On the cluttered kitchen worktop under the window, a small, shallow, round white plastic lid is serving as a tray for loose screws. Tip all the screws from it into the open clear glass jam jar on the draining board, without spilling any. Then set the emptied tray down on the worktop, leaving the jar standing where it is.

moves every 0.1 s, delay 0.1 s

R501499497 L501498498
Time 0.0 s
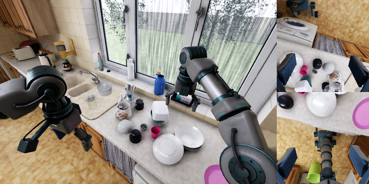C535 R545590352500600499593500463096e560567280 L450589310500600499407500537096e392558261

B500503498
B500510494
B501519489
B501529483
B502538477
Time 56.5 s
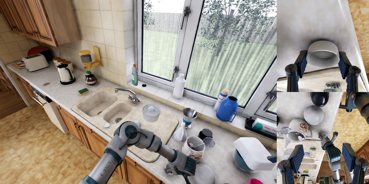C535 R622620302462591518456500410073e639599217 L547701340484592537408500460058e487610332

hold
L499498500
hold
R497498500
hold
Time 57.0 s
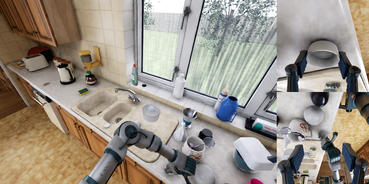C535 R622620302462591518456500410073e639599217 L547701341484592537408500460058e487610332

hold
hold
L499499499
L499501499
L498503499
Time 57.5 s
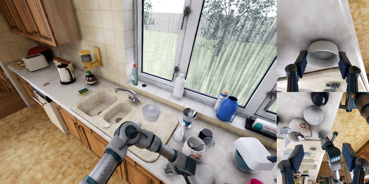C535 R622620302462591518456500410073e639599217 L548701340484592537408500460058e487611332

L498503500
L499502500
L499501499
L498498499
hold
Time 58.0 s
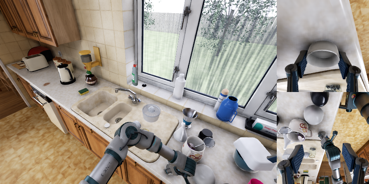C535 R622620302462591518456500410073e639599217 L547702341484592537408500460058e487611332

hold
L499499499
hold
hold
L499498499500500500524
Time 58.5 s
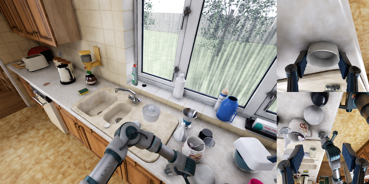C535 R622620302462591518456500410073e639599217 L547702341484592537408500460058e487611332

hold
hold
L498499500
L498498499
L500491495498500499500
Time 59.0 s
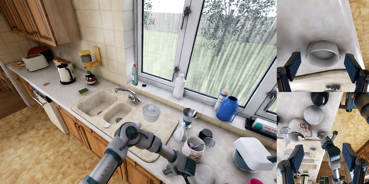C535 R622620302462591518456500410073e639599217 L547702340484592537408500460082e487611332

L502482490497500498500
L503471483495499498500
L505462477493500497500
L506457474493500497500
L506456473493500497500
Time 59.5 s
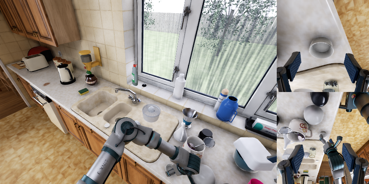C535 R622620302462591518456500410073e639599217 L550686331488595527409500459082e484603332

L506457473493500497500
L505458473493500497500
L504463475494499498500
L503470480495499499500
L501482488
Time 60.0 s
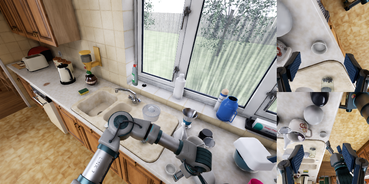C535 R622620302462591518456500410073e639599217 L554666318493598517409500459082e482594331

hold
hold
hold
hold
hold
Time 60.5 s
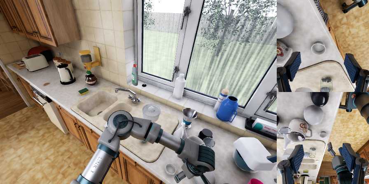C535 R622620302462591518456500410073e639599217 L554665317492598516409500459082e482594330

hold
L497499500
hold
hold
hold
